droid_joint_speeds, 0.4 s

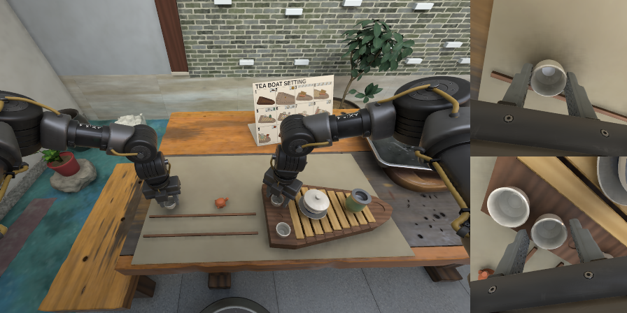R joints 95 17 -116 104 -65 -1 32, 484 -136 79, 0 0 -100, -60 -80 0, 55. L joints 93 32 -122 105 -60 -6 -6, 481 253 41, 0 0 -100, 23 -97 0, 43. Torso joints 742. Base. Head 1 46. Camera 131 3 659, 69 2 -72, 3 -100 0

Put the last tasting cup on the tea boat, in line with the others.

[0.30, 0.33, 0.14, 0.39, -0.19, 0.19, 0.24, 0.50, 0.05, -0.41, 0.21, 0.10, -0.19, 0.06, 0.52, 0.66, 0.000, 0.000, 0.000, 0.000, 0.00, 0.00]
